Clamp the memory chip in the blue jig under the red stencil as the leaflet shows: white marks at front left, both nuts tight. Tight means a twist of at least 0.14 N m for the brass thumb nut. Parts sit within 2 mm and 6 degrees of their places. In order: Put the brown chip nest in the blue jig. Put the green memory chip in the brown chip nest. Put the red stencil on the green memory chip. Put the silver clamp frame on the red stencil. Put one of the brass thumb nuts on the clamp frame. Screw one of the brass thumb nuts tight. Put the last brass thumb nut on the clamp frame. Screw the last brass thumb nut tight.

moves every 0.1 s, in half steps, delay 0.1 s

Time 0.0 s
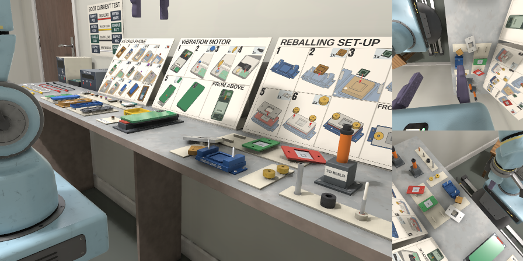C516 R484487424499600503558498582072e426426365

hold
R505510497501506502500
R510524492505514505500
R520544487508524508500
R530562481513536514470
R535574476515544514500
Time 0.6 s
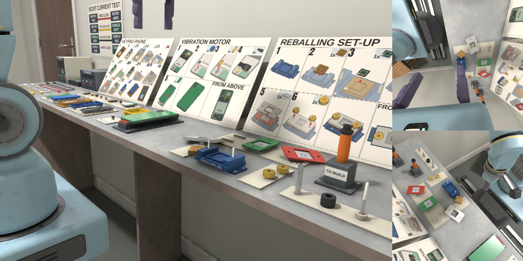C516 R488496421493599510572498570066e429426366

R536576474517544513500
R533574476520544511500
R535576476520544511500
R536576474518544509500
R536576474521544506500
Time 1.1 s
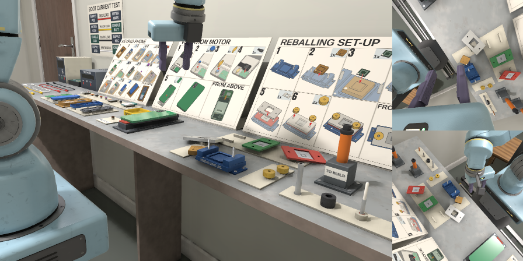C516 R498518414491595530594499533042e438427370

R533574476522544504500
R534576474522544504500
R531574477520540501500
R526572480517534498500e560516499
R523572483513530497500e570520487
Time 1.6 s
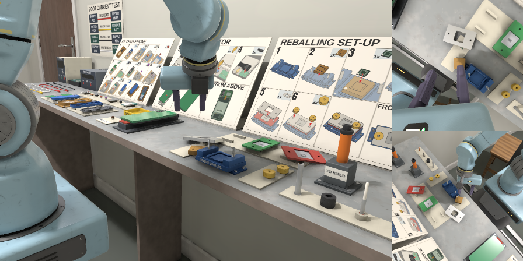C516 R506538408504587549600498494042e452430372

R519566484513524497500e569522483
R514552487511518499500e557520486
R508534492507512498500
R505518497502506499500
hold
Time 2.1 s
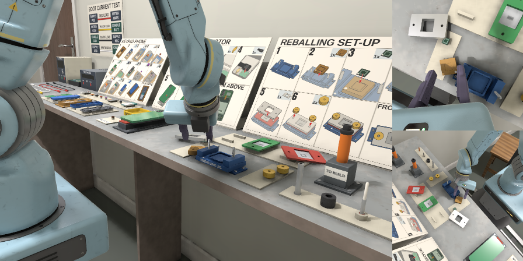C516 R509551405514583554598498478042e466435369

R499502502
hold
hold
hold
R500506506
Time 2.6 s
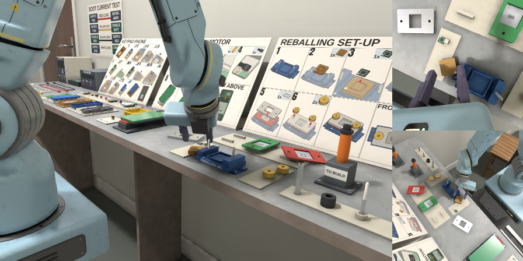C516 R509551405513583554598498478042e466435369

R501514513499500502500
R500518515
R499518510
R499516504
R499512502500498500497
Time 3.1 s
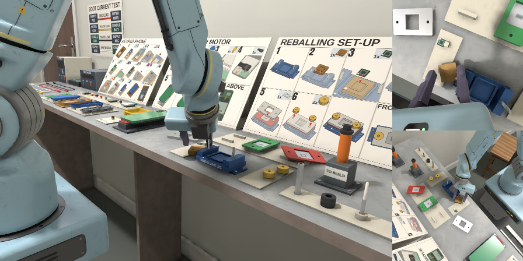C516 R509555408513583554598499478042e471437371

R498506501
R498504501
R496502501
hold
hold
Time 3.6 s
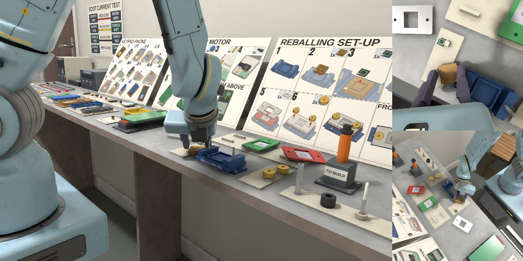C516 R509556408512584554598499479039e471438371

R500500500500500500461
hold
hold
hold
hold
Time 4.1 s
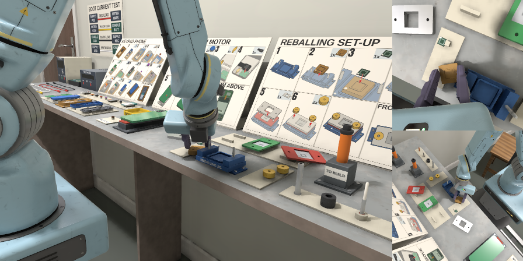C516 R508556408512584554598499479035e471438371

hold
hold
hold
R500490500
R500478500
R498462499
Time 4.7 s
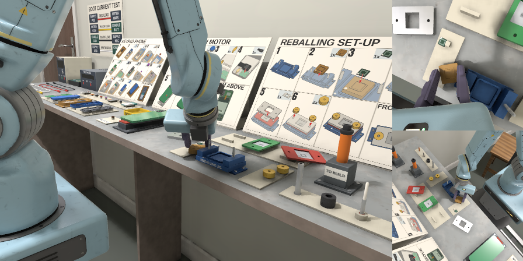C516 R509554408512584554598499479034e469436371

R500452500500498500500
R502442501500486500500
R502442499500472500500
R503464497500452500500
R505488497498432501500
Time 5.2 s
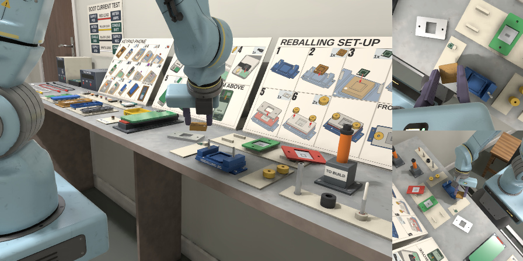C516 R509540408501583555600498501034e460432369

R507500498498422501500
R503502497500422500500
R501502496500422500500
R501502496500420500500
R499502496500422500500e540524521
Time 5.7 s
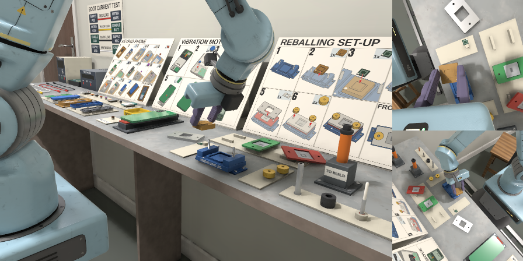C516 R510540407464584541573499568034e473438370

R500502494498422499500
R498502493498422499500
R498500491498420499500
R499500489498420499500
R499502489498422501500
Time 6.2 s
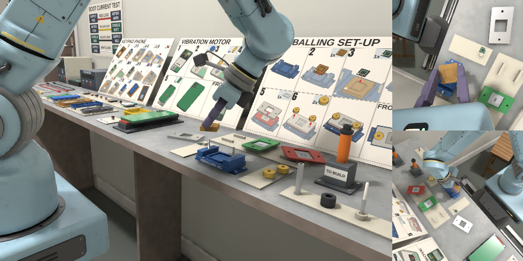C516 R510540404446584505507499600034e480444376

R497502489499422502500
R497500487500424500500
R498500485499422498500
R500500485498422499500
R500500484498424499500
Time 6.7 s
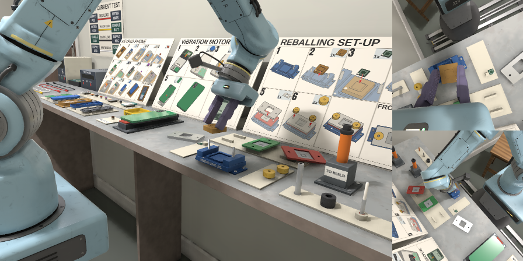C516 R509540400457584466438499578034e480444381

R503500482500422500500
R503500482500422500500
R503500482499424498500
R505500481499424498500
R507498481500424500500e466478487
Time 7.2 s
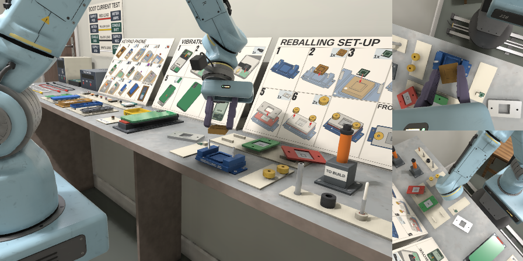C516 R510540395492584446401500515034e472440383

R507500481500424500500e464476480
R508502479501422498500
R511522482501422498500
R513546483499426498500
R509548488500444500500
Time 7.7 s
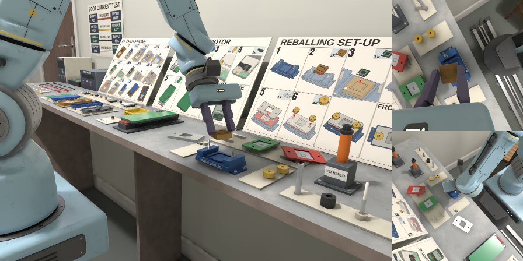C516 R513545390530583454417500445034e465436379

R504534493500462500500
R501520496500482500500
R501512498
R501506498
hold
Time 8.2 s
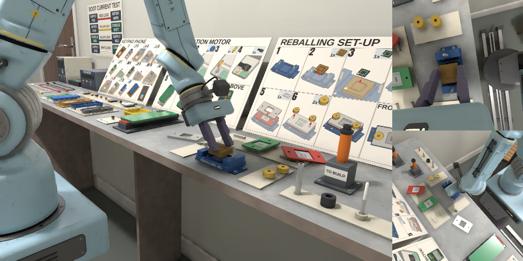C516 R514551389538584460428499431034e467437379

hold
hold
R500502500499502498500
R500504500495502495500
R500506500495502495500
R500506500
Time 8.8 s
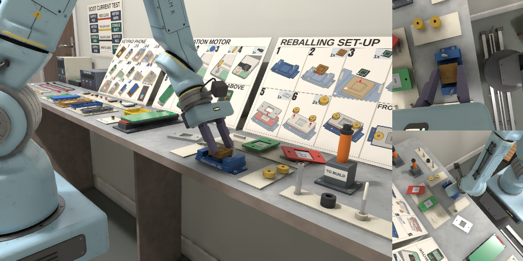C516 R514552389540582458427500432034e468438381

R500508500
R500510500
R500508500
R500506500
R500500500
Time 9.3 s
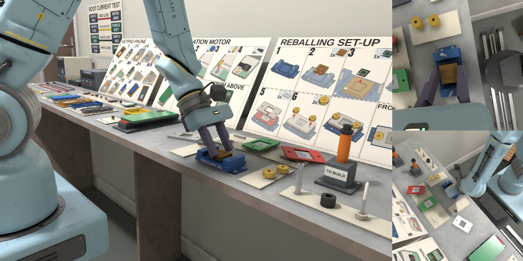C516 R514553389540581458427500432034e470438382

hold
hold
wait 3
R500500500500500500515
R498500499500500500507
R499498498
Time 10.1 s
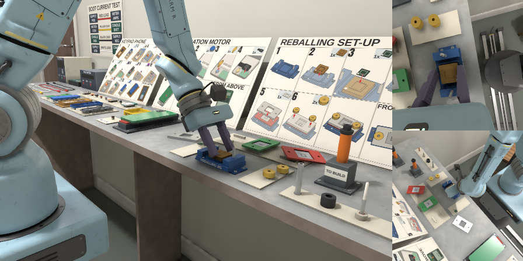C516 R513553389540582458427500432047e470438382

R499498498
R499498498
hold
hold
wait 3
R500490500
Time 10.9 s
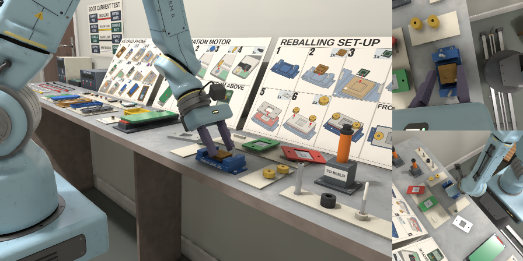C516 R513553389540582458427500432042e469438382

R499478504
R493462517501500502500
R489456534501500502480
R479470555503498503500
R474490574505498505500
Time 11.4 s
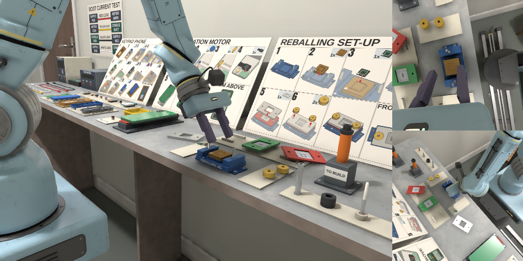C516 R511545394539582459427500432033e461434381

R473500580505498505500
R472506582505498503500
R472520582505498503500
R473536580505500505500
R480534559
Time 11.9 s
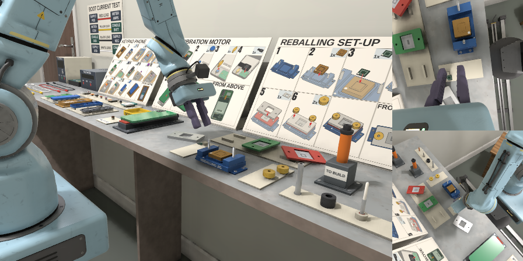C516 R503547416536586463429500430022e466439391

R488524538501498502500
R493514519
R498508506
hold
hold
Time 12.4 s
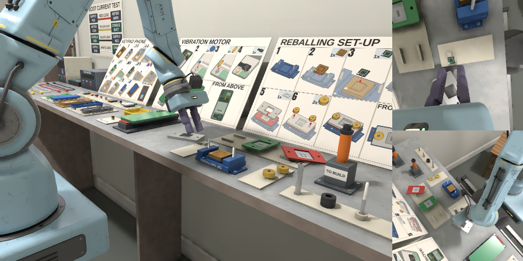C516 R501552424535587464429499430022e468442395

hold
R502502499500502500500
R505504495
R508506494500502500500
R508506494500502500500
R507506496500504500500
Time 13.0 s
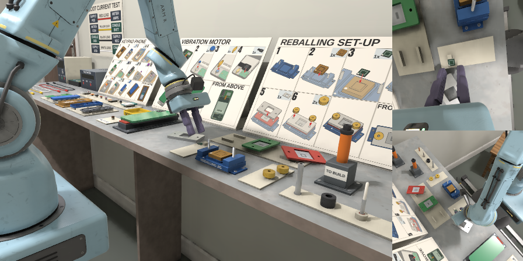C516 R502553423534587464428500431022e469442395

R508506494
R508506494500502500500
R507506496500502500500
R507508496
R505508495502502501500
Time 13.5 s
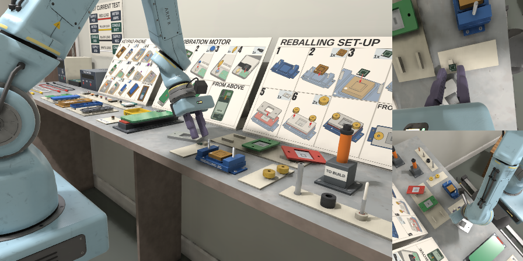C516 R504555421533587463426500433022e471443396

R505508495
R505508497499502502500e515508498
R502510499
R500510500
R499508502
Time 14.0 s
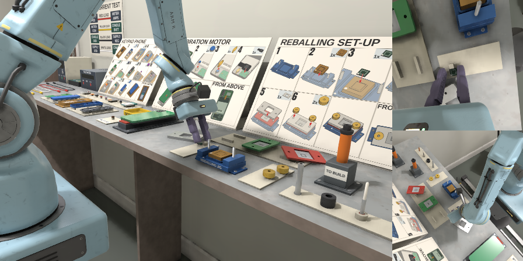C516 R505558420532587463425499434022e474445396

R500506500
R500500500
hold
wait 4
R502500501501500498495
R504500501
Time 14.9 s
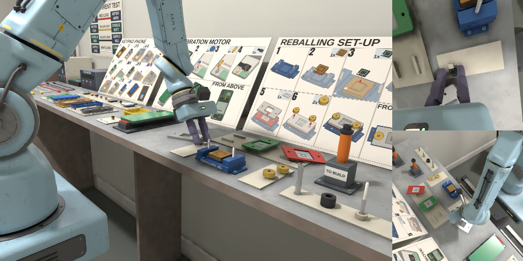C516 R505558421532587463425499434021e474445396

hold
hold
R500500500498502499483
hold
R499500502500500500500
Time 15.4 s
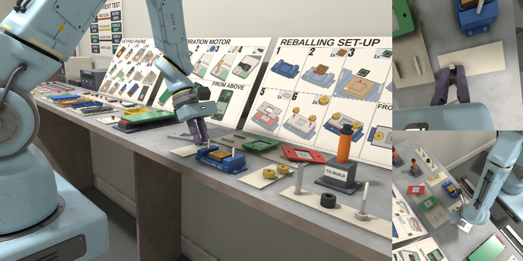C516 R506558421533587462425499434014e474445396

R500500500
hold
hold
hold
R499492502
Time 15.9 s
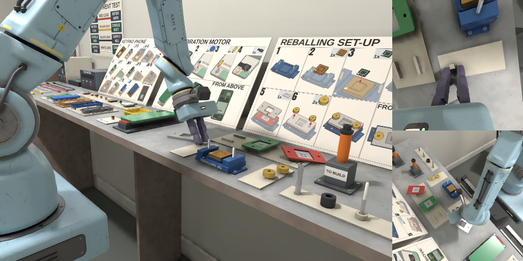C516 R506558421533587462425500434014e474445396

R499482504500498500500
R514468504500488500500
R532456504500474500500
R552450506500458500500
R562450508500446500500
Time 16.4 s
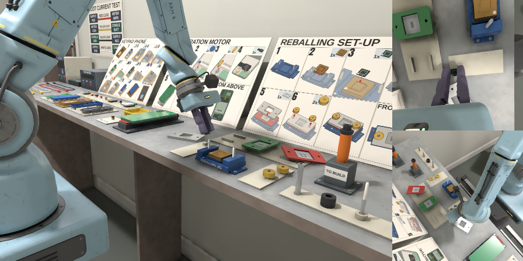C516 R512549422539587469439499421014e470441391

R563468504501440498500
R557488497501438498500
R545500485498438499500
R533500476500438500500
R518500465501438498500
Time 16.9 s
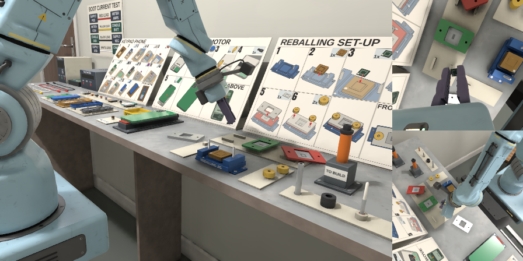C516 R527544419550586499498499400014e468437380

R507500452501438498500e483484448
R493500448500446500500
R487502449499454502500
R482504450500458500500
R483510456500468500500
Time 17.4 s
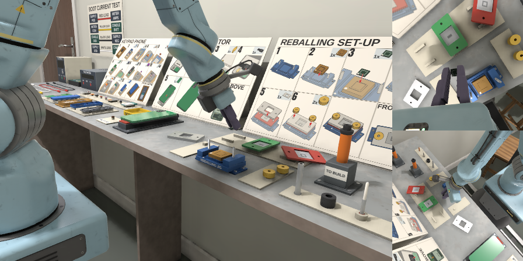C516 R525544407547586520540500409014e463433367

R484516460499472502500
R485516465499474502500
R485516465500476500500
R484516467500476500500
R485516469500478500500
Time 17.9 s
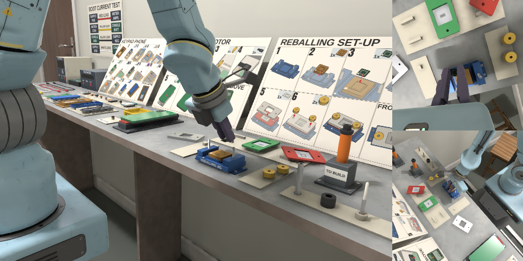C516 R520548397540586531562500422014e467436349

R487514472500482500500
R492510483500488500500
R497508495
hold
hold
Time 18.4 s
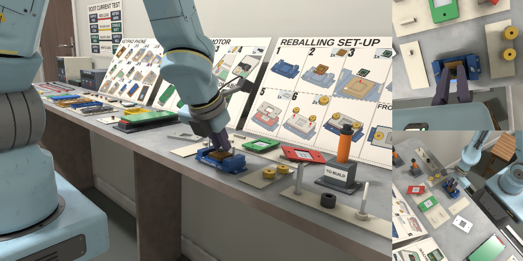C516 R518551393537586535569500428014e469438342

hold
R501500502499502502500
hold
R499502502499500502500e506504493
R500504500e508508486
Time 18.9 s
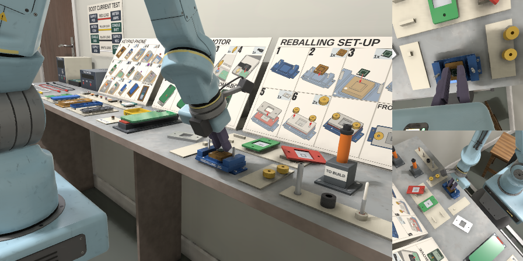C516 R518551393536587534569500427014e469438342

R500506500e509508490
R499508502e508506494
R500506500e507506496
R500504500e505502497
R500500500
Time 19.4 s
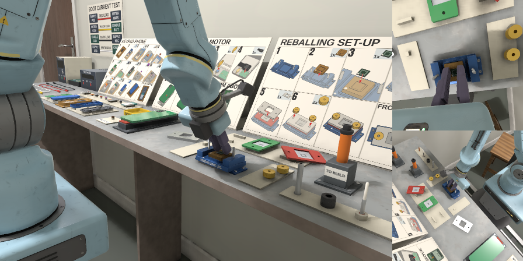C516 R518552393536587535569501427014e471440340

hold
hold
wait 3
R500500500500500500514
R501500498500500500507
hold
